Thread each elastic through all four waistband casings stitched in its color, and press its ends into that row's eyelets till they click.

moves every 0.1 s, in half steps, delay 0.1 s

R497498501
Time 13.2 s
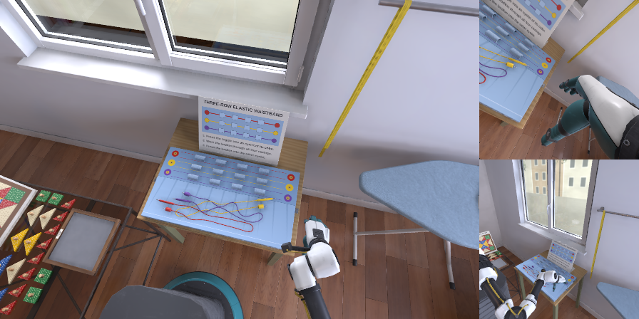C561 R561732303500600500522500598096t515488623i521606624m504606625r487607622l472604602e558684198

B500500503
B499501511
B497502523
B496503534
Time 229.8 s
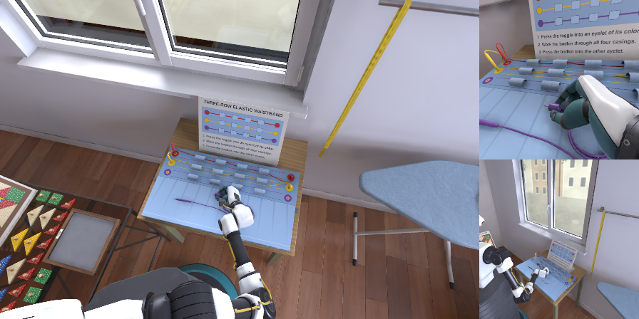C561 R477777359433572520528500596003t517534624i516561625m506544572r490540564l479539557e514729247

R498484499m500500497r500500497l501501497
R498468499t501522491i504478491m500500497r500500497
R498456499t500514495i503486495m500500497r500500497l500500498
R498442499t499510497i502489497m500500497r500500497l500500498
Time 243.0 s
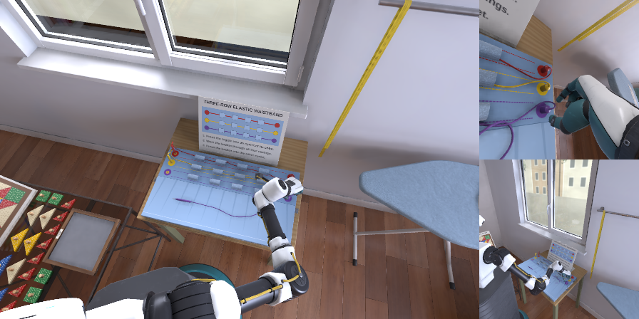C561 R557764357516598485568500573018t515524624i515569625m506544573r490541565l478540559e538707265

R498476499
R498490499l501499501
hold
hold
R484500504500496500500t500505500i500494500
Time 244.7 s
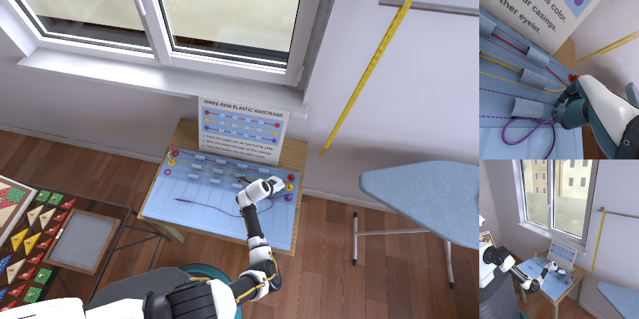C561 R540776361518597487557500582000t515538623i517553623m506544573r490540565l479539559e521723265

R481498441t500502500i500498500m500500499r500500499l500500499
R477496436t500501500i500499500m500500497r500500497l501501497
R470496436t501508498i501492497m500500497r500500497l501501497
R465492441t500495502i499508502m500500502r500500502l500500502
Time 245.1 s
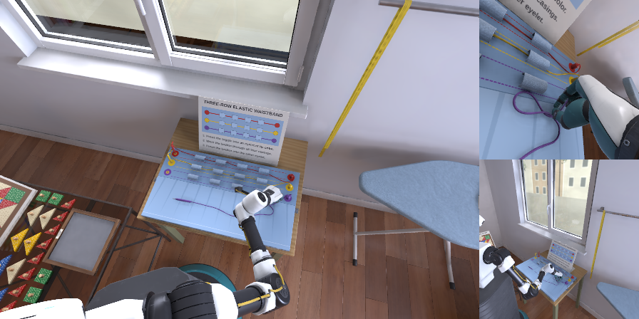C561 R535776348518598488557500582000t515539622i517552623m507544570r490540562l479540556e526721253

R460482449i499508502m500500502r500501504l500500503
R454454471498494499500i499507502m500500502l500500502
R450430494498488499500m500500502r500500501l500500501
R452426507500484500500
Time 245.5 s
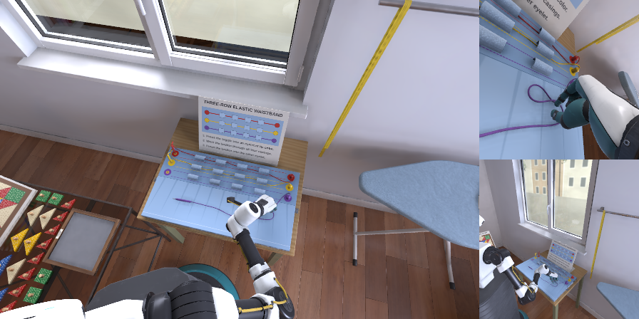C561 R528772340519597488556499583001t515535624i516558625m507544572r490541566l479540559e527721247

R463440509499484502500
R478466506497490501500
hold
R497496501
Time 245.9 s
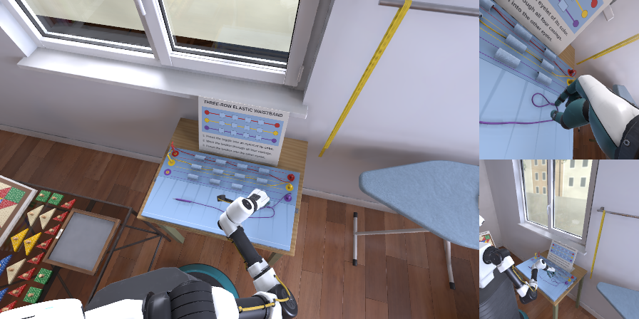C561 R520760341520597489547500588002t515534624i516559625m507544574r490540566l478539559e528719249

hold
B499501501
B493505508
B481513521
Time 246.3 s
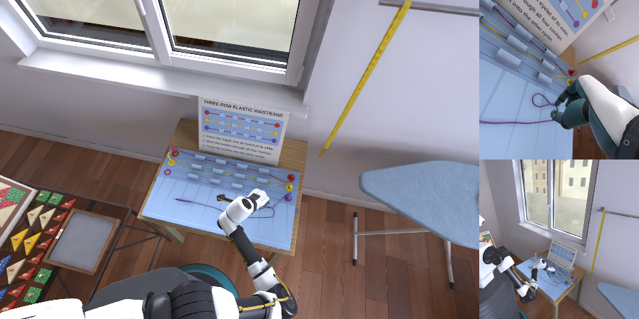C561 R520760341520597489547501588002t515534624i516559625m507544574r490540566l478539559e528719249

B469520533
R494490490503500499500 B462525541
R496492491 B461525541
B465522537
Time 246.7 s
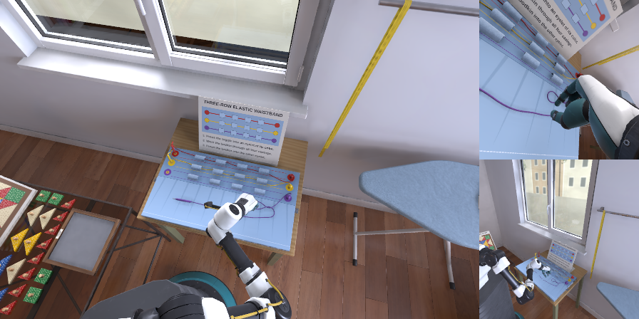C561 R503759333521597492538500593002t515534624i516559625m507544574r490540566l478539559e520719241

B477515525
B491507511
hold
hold
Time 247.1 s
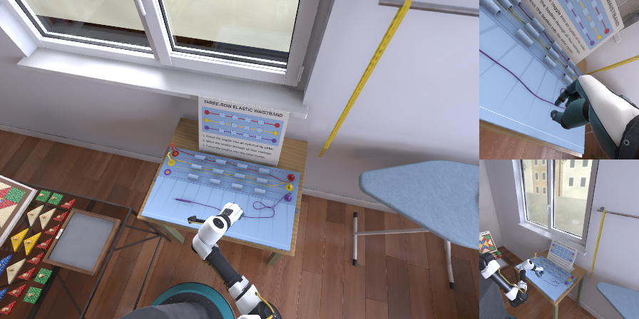C561 R494759327521597493532500595002t515534624i516559625m507544574r490540566l478539559e517720239

hold
hold
hold
hold
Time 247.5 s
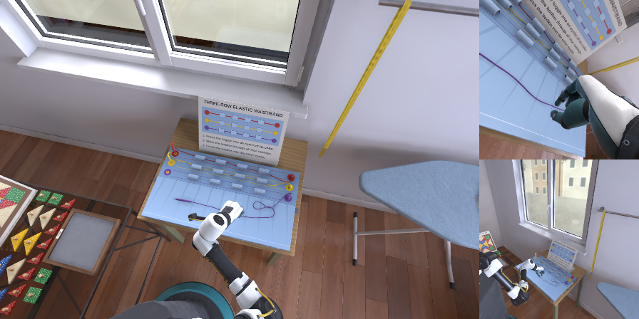C561 R494759328521597493532500595002t515534624i516559625m507544574r490540566l478539559e517719239

hold
hold
hold
hold
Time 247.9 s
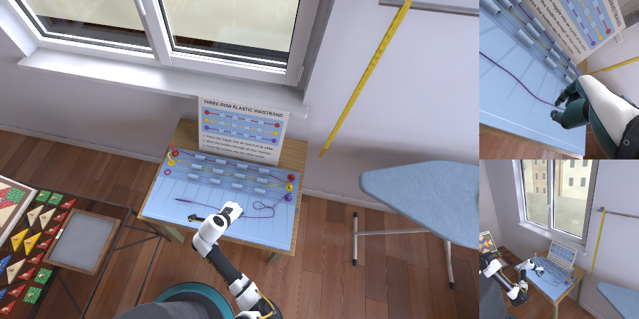C561 R494759328521597493532500595002t515534624i516559625m507544574r490540566l478539559e518719239

Rt500499501i500503501
Rt499489502i498514502
Rt499473502i498528502
Rt500464500i499536499
Rt501466497i501529497
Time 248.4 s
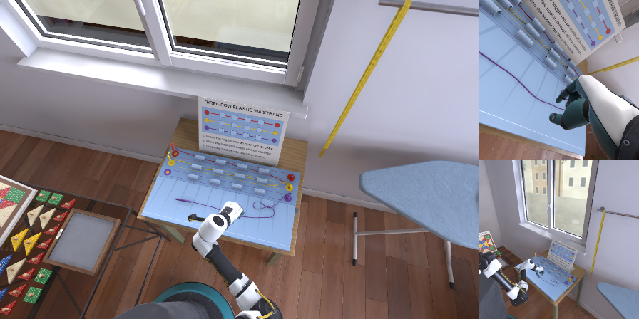C561 R494759328521597493532500595031t514516627i514581628m507544574r490540566l478539559e518719239

Rt500478496i501518496
hold
Rt500496499
hold
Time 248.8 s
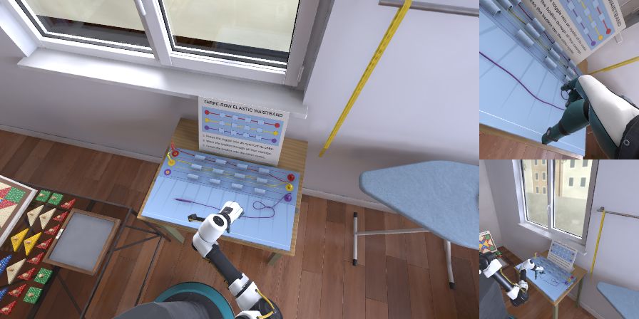C561 R494759328521597493532500595070t515489623i515604624m507544574r490540566l478539559e518719239

R495498501t500511501i500488501
R491500504t500513501
R483502506t500514501i500487498
R476504509500498500500i500488488
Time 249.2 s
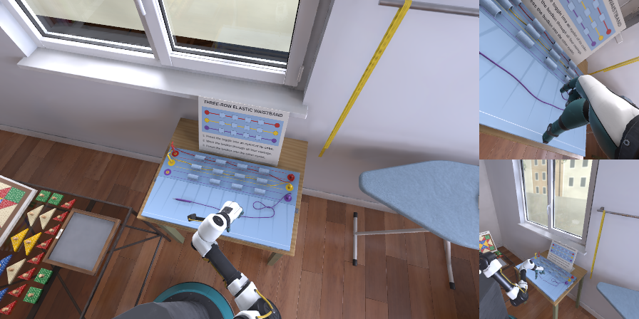C561 R493760329521597493532500595056t515497624i515593625m507544574r490540566l478539559e514722239

R466506515502496501500i501486483
R458508520502496501500t500500497i501489486
R450510522500496500500t500505493i501490494
R444514525500496500500t501511485i501490499
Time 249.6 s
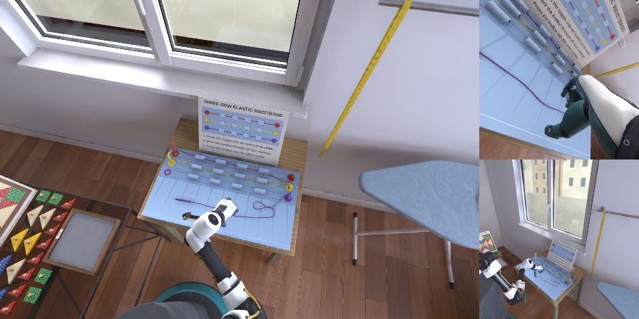C561 R486762332521598494530500596041t515504624i516576608m507544574r490540566l478539559e500730240

R439514530502496501500t500511484i501489500
R436514530502496501500t501509489i501495500
R437514529500494500500t501509495i501497500
R437516529t501511499
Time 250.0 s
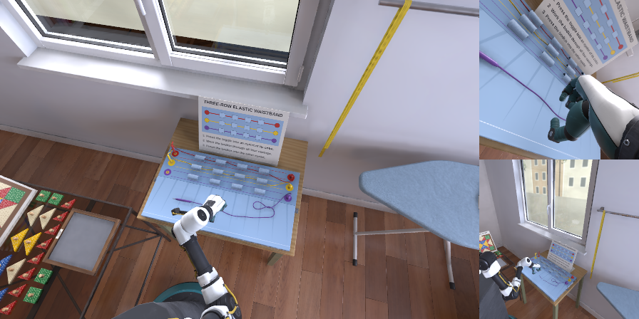C561 R473765339520598495527500596022t516518607i518566608m507544574r490540566l478539559e481735244

R437514529500496500500t501508500
R436512528501494498500t500501499i500495498m500500499r500500499
R437512526501494498500t500500499i499499500m499500500r499500500
R437512526500496500500t500502500
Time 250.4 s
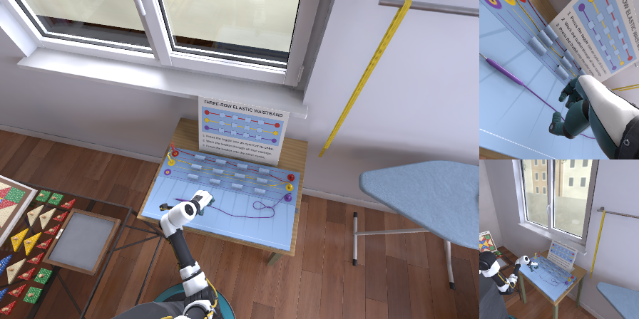C561 R461769344521598495523500597012t517527607i518564608m507544574r490540566l478539559e469736248

R440510523500496500500m500500501r500500501
R446508522t500502499i500498499m501500500
R455508518502496501500t500502500i500501500
R462504513502496501500i500501500
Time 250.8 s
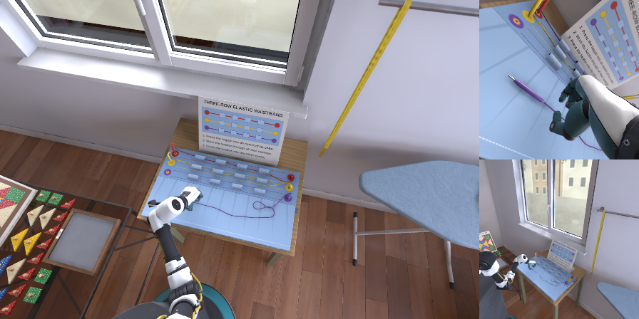C561 R447772351522597495520500598010t517529606i518563608m507544574r490540566l478539559e455734253

R473502507m499500500
R481500505501498498500
R489500503
hold
